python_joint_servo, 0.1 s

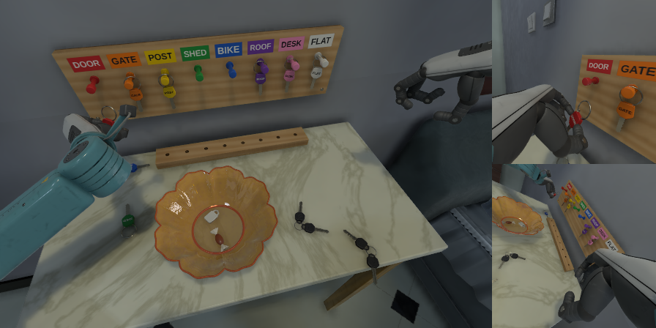R joints 109 91 -82 110 107 -69 -17, 447 -402 238, 0 0 -100, 80 60 0, 20, tips 17 22 106, 17 72 108, 6 43 74. L joints 56 30 -55 111 -14 -92 126, 638 188 164, 77 -21 -60, -42 -88 -23, 12, tips 17 -28 107, 17 -65 107, 6 -44 68. Torso joints 233. Base. Head -13 49. Camera 175 -17 503, 64 -14 -75, -22 -98 0
right.servo_j([1.896, 1.588, -1.423, 1.926, 1.859, -1.213, -0.305])
right.gripper.move(0.020)
right.move_thumb(0.017, 0.022, 0.106)
right.move_index(0.017, 0.072, 0.108)
right.move_middle(0.006, 0.043, 0.074)
left.servo_j([0.981, 0.531, -0.965, 1.940, -0.240, -1.608, 2.193])
left.gripper.move(0.012)
left.move_thumb(0.017, -0.028, 0.107)
left.move_index(0.017, -0.065, 0.107)
left.move_middle(0.006, -0.044, 0.068)
torso.move(0.233)
base.move(0.000, 0.000, 0.000)
head.move(-0.219, 0.854)

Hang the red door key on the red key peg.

right.move_index(0.016, 0.072, 0.108)
left.servo_j([0.947, 0.501, -0.930, 1.948, -0.328, -1.618, 2.313])
left.gripper.move(0.009)
left.move_thumb(0.017, -0.029, 0.105)
left.move_index(0.017, -0.063, 0.106)
